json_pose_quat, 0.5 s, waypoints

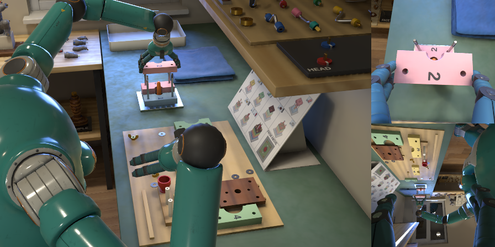R 302 -243 332, 8 76 -64, -100 10 -1, 126, tips 0 -75 146, 12 74 147, -12 74 147. L 570 542 171, 10 49 -87, 97 -22 -1, 125, tips 0 74 145, 12 -68 146, -12 -68 146. Base. Camera 27 -945 877, 34 78 -52, 91 -40 0
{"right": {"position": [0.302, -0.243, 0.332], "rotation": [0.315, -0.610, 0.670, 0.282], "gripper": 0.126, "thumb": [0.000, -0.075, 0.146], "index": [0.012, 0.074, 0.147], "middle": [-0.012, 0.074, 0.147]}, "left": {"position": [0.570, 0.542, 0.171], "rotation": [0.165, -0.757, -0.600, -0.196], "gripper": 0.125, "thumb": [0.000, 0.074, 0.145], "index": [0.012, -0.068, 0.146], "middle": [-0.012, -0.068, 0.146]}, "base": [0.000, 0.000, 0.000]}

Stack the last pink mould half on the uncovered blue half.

{"left": {"position": [0.572, 0.541, 0.132], "rotation": [0.179, -0.754, -0.600, -0.199], "gripper": 0.110, "thumb": [0.000, 0.044, 0.152], "index": [0.012, -0.039, 0.150], "middle": [-0.012, -0.043, 0.150]}}
